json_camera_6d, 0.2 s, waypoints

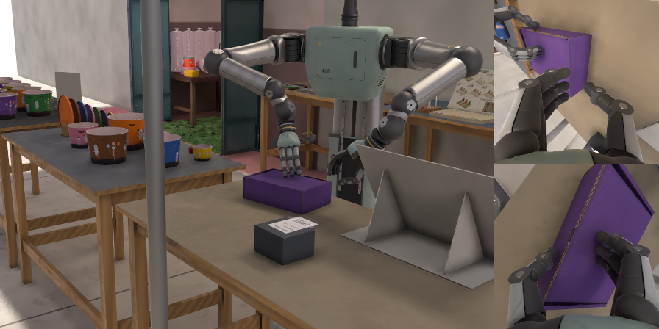R 157 33 2032, 11 97 -22, -14 -20 -97, 60, tips 0 -40 145, 23 37 147, 0 37 147, -23 39 146. L 288 35 1860, -59 62 52, 52 78 -35, 22, tips 0 21 145, 23 -18 146, 0 -19 146, -23 -19 146. Base. Camera 625, 1 -97 -25
{"right": {"position": [0.157, 0.033, 2.032], "rotation": [0.984, -0.135, -0.118, -0.144, -0.202, -0.969], "gripper": 0.060, "thumb": [0.000, -0.040, 0.145], "index": [0.023, 0.037, 0.147], "middle": [0.000, 0.037, 0.147], "ring": [-0.023, 0.039, 0.146]}, "left": {"position": [0.288, 0.035, 1.860], "rotation": [0.618, -0.061, 0.784, 0.516, 0.783, -0.346], "gripper": 0.022, "thumb": [0.000, 0.021, 0.145], "index": [0.023, -0.018, 0.146], "middle": [0.000, -0.019, 0.146], "ring": [-0.023, -0.019, 0.146]}, "base": [0.000, 0.000, 0.000]}

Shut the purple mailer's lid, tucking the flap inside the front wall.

{"right": {"position": [0.157, 0.042, 2.036], "rotation": [0.983, -0.139, -0.120, -0.146, -0.192, -0.971], "gripper": 0.060, "thumb": [0.000, -0.039, 0.145], "index": [0.023, 0.038, 0.147], "middle": [0.000, 0.038, 0.147], "ring": [-0.023, 0.032, 0.147]}, "left": {"position": [0.288, 0.036, 1.860], "rotation": [0.618, -0.061, 0.784, 0.517, 0.783, -0.347], "gripper": 0.022, "thumb": [0.000, 0.021, 0.144], "index": [0.023, -0.018, 0.147], "middle": [0.000, -0.018, 0.147], "ring": [-0.023, -0.019, 0.146]}, "base": [0.000, 0.000, 0.000]}
